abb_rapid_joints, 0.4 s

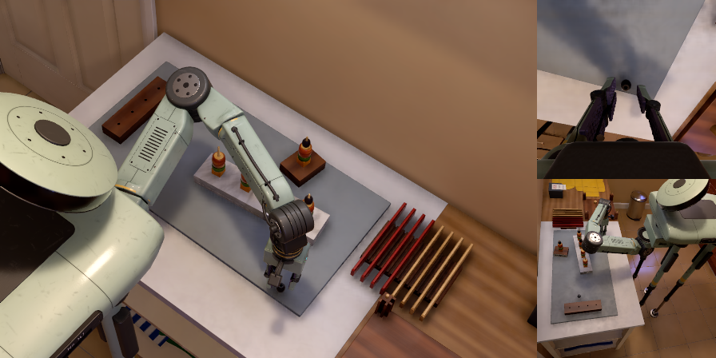R joints -16 107 81 129 -109 -86 -130, 453 -282 63, 0 0 -100, 28 -96 0, 34. Torso joints 592. Base. Camera -278 -679 1649, 48 30 -82, 60 -80 6
MoveAbsJ [-16.1,107.4,81.1,128.9,-108.9,-85.9,-129.7], vmax, fine, tool0;
g_MoveTo 33.8;
Set_torso [592.2];
Set_base [0.0,0.0,0.0];

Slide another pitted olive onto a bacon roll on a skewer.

MoveAbsJ [-16.0,107.5,81.3,128.9,-108.9,-85.5,-129.7], vmax, fine, tool0;
Set_base [-0.2,0.1,0.0];
